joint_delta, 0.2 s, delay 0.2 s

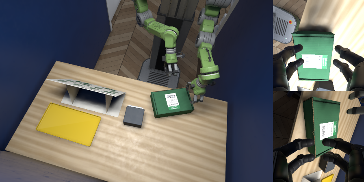R joints -45 -44 69 91 16 -96 48, 418 66 176, 56 26 -79, 71 33 62, 15, tips 19 -16 131, 18 15 130, -18 16 130, -18 -16 130. L joints 3 -8 79 44 64 -152 -94, 521 217 185, 0 -1 -100, 91 42 0, 70, tips 19 43 145, 18 -43 146, -18 -43 146, -18 43 145. Torso joints 724. Base. Camera 1019 -11 1101, -42 -10 -90, -27 96 2

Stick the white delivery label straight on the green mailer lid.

Ri500500500m500500500r500500500 L533499531477522470491499t500500500i500500500m500500499r500500500 B500500500
